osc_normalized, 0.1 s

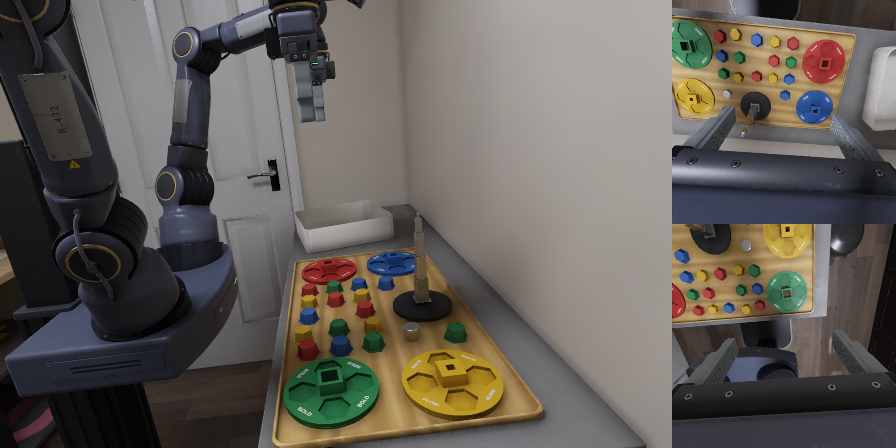R 397 -202 1284, 0 0 -100, 0 -100 0, 110. L 419 152 1271, 0 0 -100, 0 100 0, 110. Base. Camera 406 -795 1289, 2 96 -29, 99 -6 -10

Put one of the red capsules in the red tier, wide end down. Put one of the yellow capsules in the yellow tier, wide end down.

[-0.015, 0.041, -0.102, 0.000, 0.000, 0.043, -0.27, 0.012, -0.029, -0.101, 0.000, 0.000, -0.068, -0.27, 0.000, 0.000, 0.000]
